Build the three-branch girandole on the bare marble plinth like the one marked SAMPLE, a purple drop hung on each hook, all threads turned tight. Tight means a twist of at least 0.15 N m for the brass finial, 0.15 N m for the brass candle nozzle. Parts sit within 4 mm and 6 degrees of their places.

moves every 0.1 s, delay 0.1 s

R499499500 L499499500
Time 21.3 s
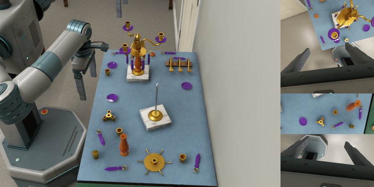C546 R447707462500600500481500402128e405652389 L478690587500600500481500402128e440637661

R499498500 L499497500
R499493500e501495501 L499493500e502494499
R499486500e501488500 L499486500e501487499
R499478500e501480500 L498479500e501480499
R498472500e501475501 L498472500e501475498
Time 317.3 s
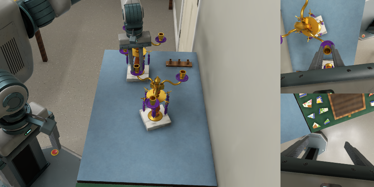C546 R434665345500600500449500414128e370610290 L496708490505600496400505499027e473633575

L499498501504575497500
L499498500504575496500
L499499500503575496500
L499499500503574496500
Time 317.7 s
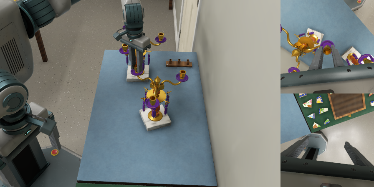C546 R434665345500600500449500414128e370610290 L496708490504600496434506575027e473632575

L499498500502564497500
L499498500502554497500
L498498499502546498500e501497498
L498499499502542498500
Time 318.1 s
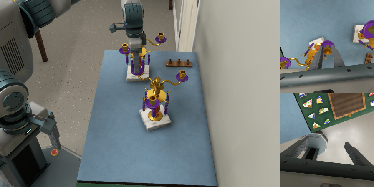C546 R434665345500600500449500414128e370610290 L496708491505600496499504600028e472633575

L499499498502541498500
L499500499502538499500
L499500499501528499500
hold
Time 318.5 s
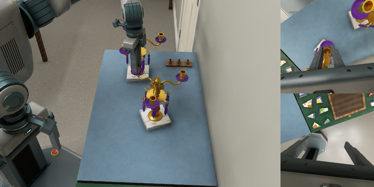C546 R434665345500600500449500414128e370610290 L496708490505600496542502591028e472633575

hold
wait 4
L498499499
L497498499
hold
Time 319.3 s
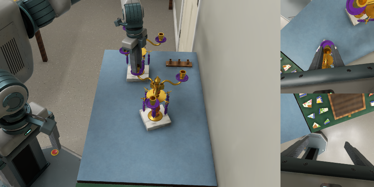C546 R434665345500600500449500414128e370610290 L496708490505600495549502587027e472633575

hold
hold
L498499500500501500512
hold
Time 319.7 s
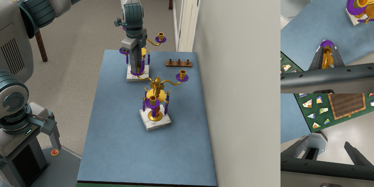C546 R434665345500600500449500414128e370610290 L496708490505600496549501587027e472633575

hold
hold
L499493500
L499484500
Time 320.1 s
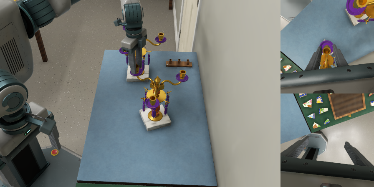C546 R434665345500600500449500414128e370610290 L496708490505600496550502587039e472633575

L499470497
L498457491
L498448480e517472482
L497444466501500501500
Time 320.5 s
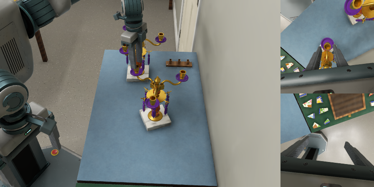C546 R434665345500600500449500414128e370610290 L496698489505600495550502587039e472631575

L496446452502500501500
L495451441502500502500
L494457435502500503500e539445434
L494460434502500503500e534448431
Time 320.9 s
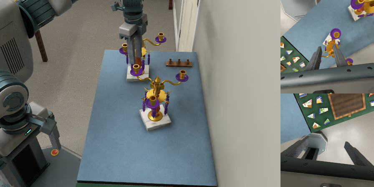C546 R434665345500600500449500414128e370610290 L495681473503600497550501587039e483617562

L494464440502500502500e526454435
L495469449501500502500e519464444
L496478463
hold
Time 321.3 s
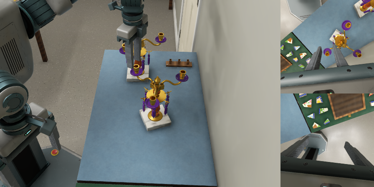C546 R434665344500600500449500414128e370610290 L494670454501600500550500587039e492601541

L498495492
hold
hold
hold
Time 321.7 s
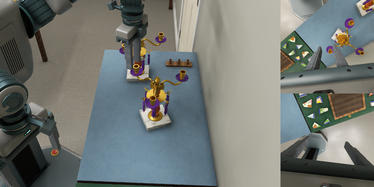C546 R434665344500600500449500414128e370610290 L493668450500600500550500587039e493598536

hold
hold
L500499501
hold
hold
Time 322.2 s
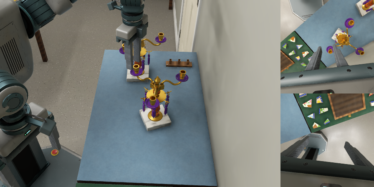C546 R434665344500600500449500414128e370610290 L494668450500600499550500587039e494598536

hold
hold
hold
hold
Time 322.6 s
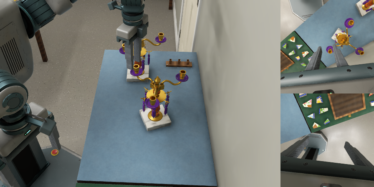C546 R434665344500600500449500414128e370610290 L494668451500600499550500587039e493598536

hold
hold
hold
hold
